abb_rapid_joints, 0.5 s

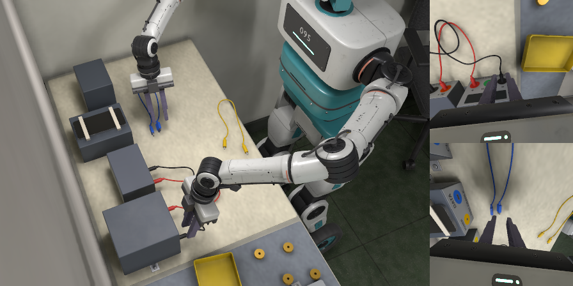R joints 78 45 -90 86 95 -70 -35, 519 -197 69, 2 28 -96, -96 28 7, 30. L joints 97 29 -119 74 -86 56 -140, 619 211 80, 25 -2 -97, 8 100 0, 26. Torso joints 392. Base. Camera 874 779 1354, -29 -50 -81, -88 48 2
T_ROB_R: MoveAbsJ [78.4,45.4,-90.3,85.6,94.9,-69.6,-35.5], vmax, fine, tool0;
T_ROB_R: g_MoveTo 29.7;
T_ROB_L: MoveAbsJ [97.3,29.5,-119.3,73.6,-85.7,56.3,-140.1], vmax, fine, tool0;
T_ROB_L: g_MoveTo 25.6;
Set_torso [392.3];
Set_base [0.0,0.0,0.0];

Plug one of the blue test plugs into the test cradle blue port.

T_ROB_R: MoveAbsJ [78.1,46.9,-91.5,87.8,91.5,-68.0,-38.7], vmax, fine, tool0;
T_ROB_L: MoveAbsJ [104.5,33.1,-119.6,81.6,-84.1,60.3,-137.6], vmax, fine, tool0;
Set_base [0.1,0.0,0.0];
